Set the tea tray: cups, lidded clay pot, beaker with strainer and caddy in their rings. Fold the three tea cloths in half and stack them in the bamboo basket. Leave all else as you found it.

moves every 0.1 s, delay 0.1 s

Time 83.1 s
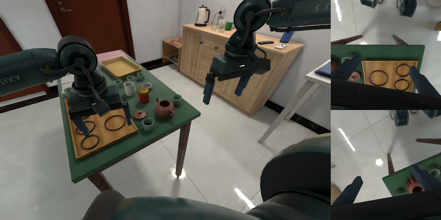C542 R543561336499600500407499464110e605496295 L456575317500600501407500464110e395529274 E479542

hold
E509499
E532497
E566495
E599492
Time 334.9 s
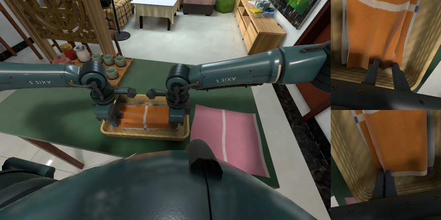C551 R509613322500600500506500600002e577534302 L453614326500600500494500400034e384542300 E512552

R500503501500500500539
hold
hold
hold
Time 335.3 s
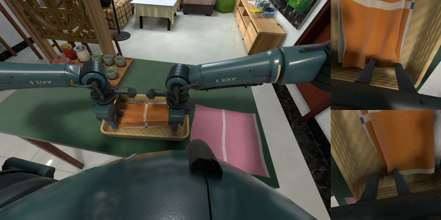C551 R508613322500600500506500600042e577534302 L452614326500600500494500400044e384542300 E512552

hold
hold
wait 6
R501503501500500499496
hold
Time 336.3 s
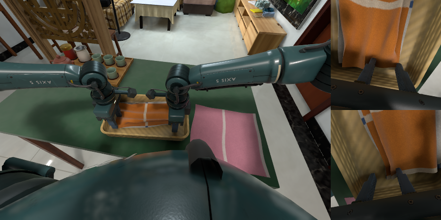C551 R508613322500600500506500600045e577534302 L452614326500600500494500400044e384542300 E512552

R500503500499500500496
R500502499499500500496
R500503499499500500496
R500503499499500500496
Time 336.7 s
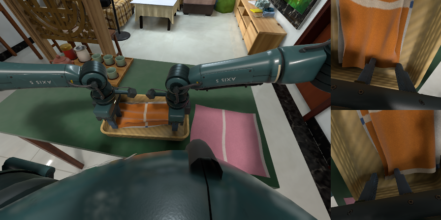C551 R508613322500600501506499600035e577534302 L452614326500600500494500400044e384542300 E512552

R500503499499500500496
R500503498499500500496
hold
R500503497
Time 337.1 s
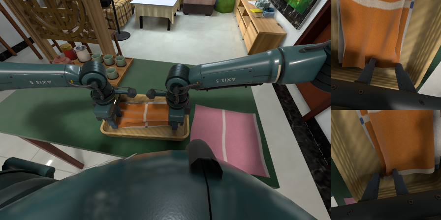C551 R508613322500600501506499600030e577534302 L452614326500600500494500400044e384542300 E512552

R500503496
R500502495
R500502495
R500503495
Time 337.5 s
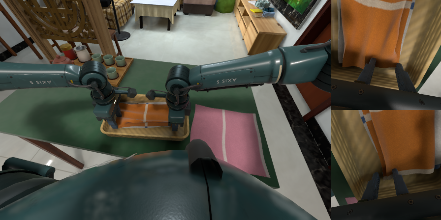C551 R508613321500600501506499600030e577534302 L452614326500600500494500400044e384542300 E512552

R500503495
R500502495
R500503495
R500503495
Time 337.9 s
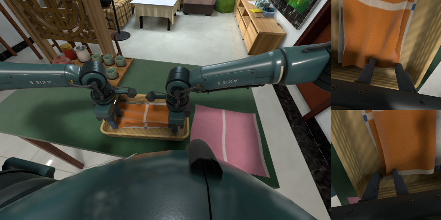C551 R508613319500600501506499600030e577534302 L452614326500600500494500400044e384542300 E512552

R500502495
R500502495
R500503496
R500503497
